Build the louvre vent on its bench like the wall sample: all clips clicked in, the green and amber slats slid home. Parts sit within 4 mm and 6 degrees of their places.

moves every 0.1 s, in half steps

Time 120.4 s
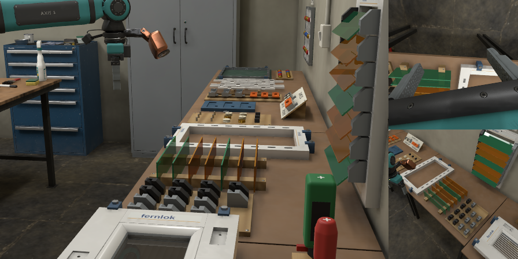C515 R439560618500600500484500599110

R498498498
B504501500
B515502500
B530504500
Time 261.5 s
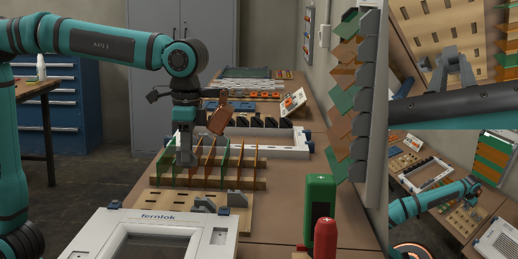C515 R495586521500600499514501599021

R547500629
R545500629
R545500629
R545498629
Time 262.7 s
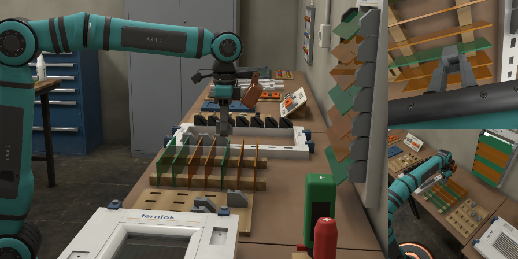C515 R519586586500600500514501599021

R547498627
R547500627
R546508625
R543520615
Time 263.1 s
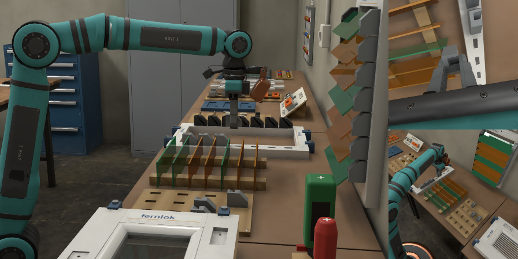C515 R527586608500600500514500599021

R533546590
R521564562
R511566533
R502552514
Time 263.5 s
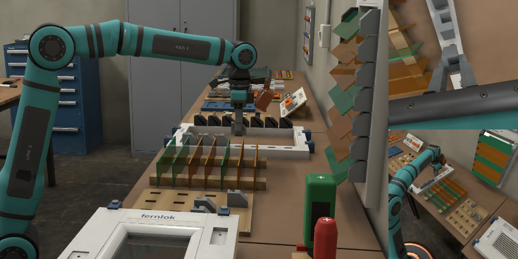C515 R532597622500600500515500599021

R500530502
hold
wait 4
R498498498
R497498496
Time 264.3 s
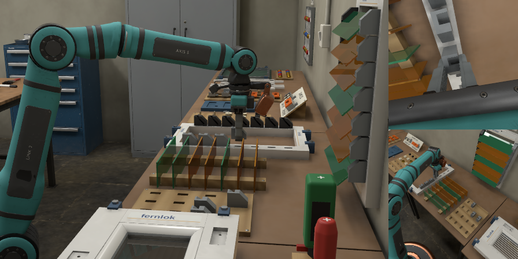C515 R533600622500600500514500599021

hold
hold
hold
R498506498
R495516497
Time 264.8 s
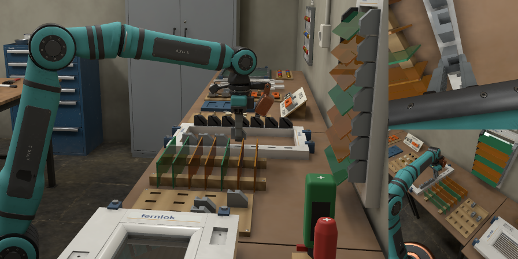C515 R532600622500600500515500599021

R495522497
R498522498
R500520498
R498522498
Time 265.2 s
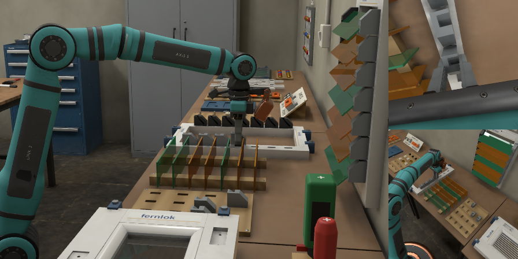C515 R532604622500600500514500599021

R498524498
R498522498
R498526498
R498532498
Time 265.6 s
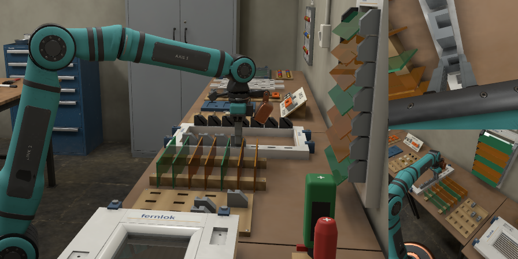C515 R532606622501600501514499599021

hold
R498530498
R498520498
R498510498
R498500498
R498492498
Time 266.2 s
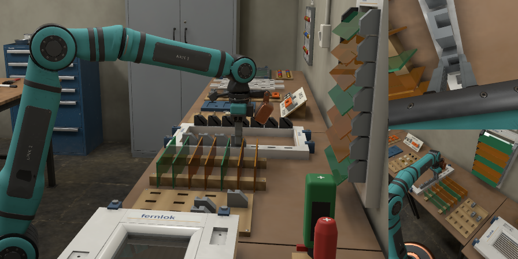C515 R532606622500600500514500599021

R498490498
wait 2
R497494496498500500517
R498496498
R498500498
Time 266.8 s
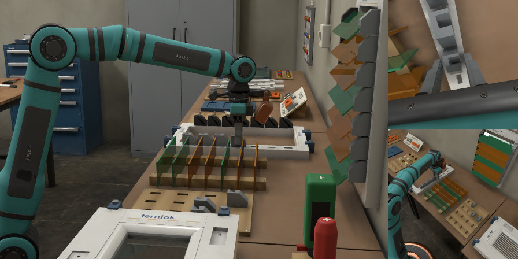C515 R532606621500600499514501599038

R498500500
R498490498
R498476498
R497454496
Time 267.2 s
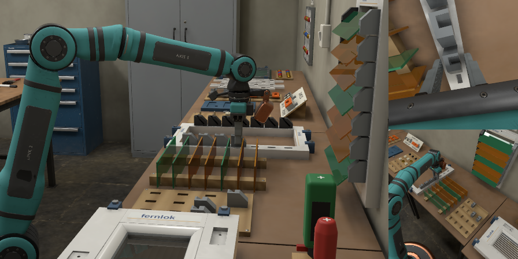C515 R532605621500600499514501599038

R497436490
R491428469
R486432443
R477454412
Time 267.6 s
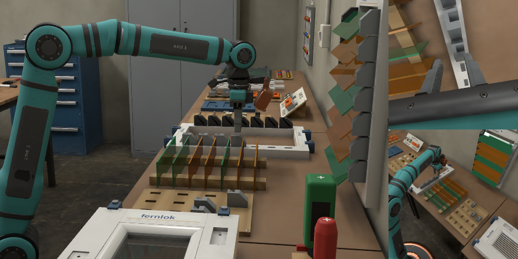C515 R531594617500600499514501599038

R472476389
R468492375
R467498371
R467496371
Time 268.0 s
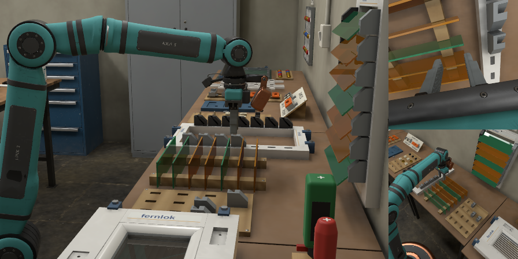C515 R526591597500600500514500599038

R467498371
R467498371
R467498371
R467498371
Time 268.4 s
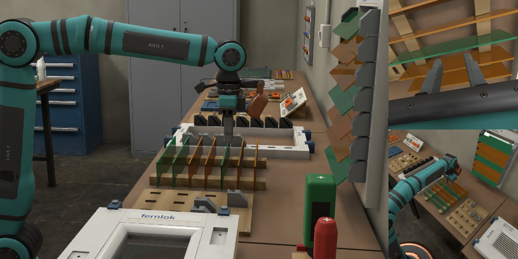C515 R521591577500600500514500599038

R467498371
R467498371
R467496371
R467498371
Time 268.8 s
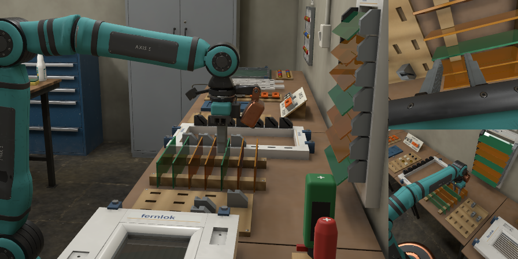C515 R515591551500600500514500599038

R467498371
R467498371
R467498371
R467498373
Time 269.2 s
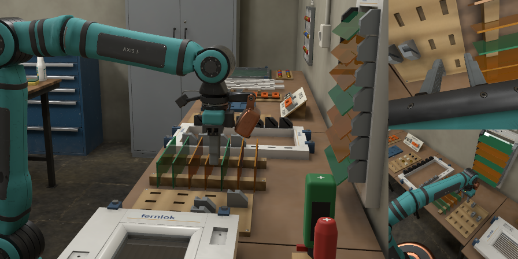C515 R510591528500600500514500599038

R468500377
R473510395
R478524416
R487536449
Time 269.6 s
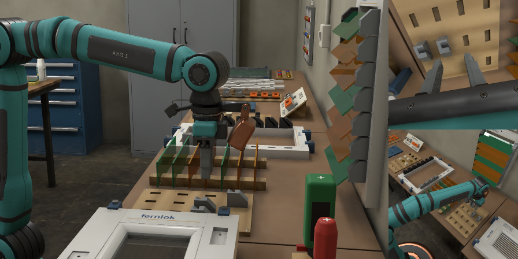C515 R505593509500600500514500599038

R492538475
R497526492
hold
hold
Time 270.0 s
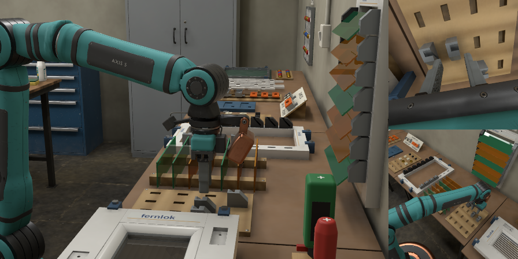C515 R504598505500600500514500599038

R498496502
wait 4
R497496505
hold
hold
